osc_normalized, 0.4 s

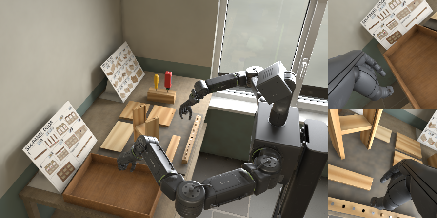R 487 -363 997, -17 28 -94, 94 -23 -24, 21, tips 13 17 105, 13 64 105, 5 37 63, -9 34 56, -18 33 50. L 617 201 1103, -1 1 -100, -100 0 1, 14, tips 13 -21 104, 13 -58 106, 5 -36 63, -9 -34 56, -18 -33 50. Base. Camera 202 1109 2134, 22 -78 -58, -96 -28 2

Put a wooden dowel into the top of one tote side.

[-0.160, -0.218, -0.259, -0.262, -0.212, 0.258, 0.88, 0.000, 0.008, -0.001, 0.001, -0.025, 0.001, 0.007, -0.001, 0.000, 0.000, -0.006, 0.000, -0.002, -0.001, 0.006, -0.001, -0.002, 0.001, 0.000, 0.000, 0.000, 0.67, 0.000, 0.000, 0.000, 0.000, 0.000, 0.000, 0.000, 0.000, 0.000, 0.000, 0.000, 0.000, 0.000, 0.000, 0.000, 0.000, 0.000, 0.000]
